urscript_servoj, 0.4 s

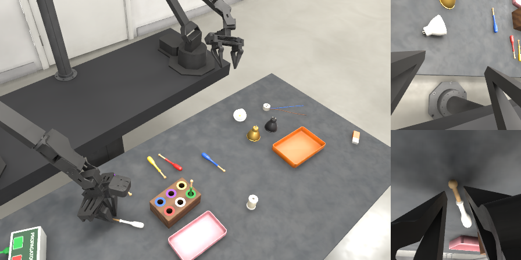R joints 34 23 111 -15 23 12, 459 -223 19, 39 14 -91, -55 83 -10, 20. L joints -16 -40 152 48 49 128, 299 421 168, 55 -42 -72, -26 -91 34, 66. Camera 919 -405 855, -47 51 -72, 70 72 6
servoj([0.5993, 0.4026, 1.9364, -0.2634, 0.4033, 0.2170]) # right
rq_move(179) # right
servoj([-0.2842, -0.6896, 2.6557, 0.8420, 0.8544, 2.2383]) # left
rq_move(0) # left

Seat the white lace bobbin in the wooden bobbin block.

servoj([0.6004, 0.4132, 1.9307, -0.2730, 0.3978, 0.2200]) # right
rq_move(191) # right
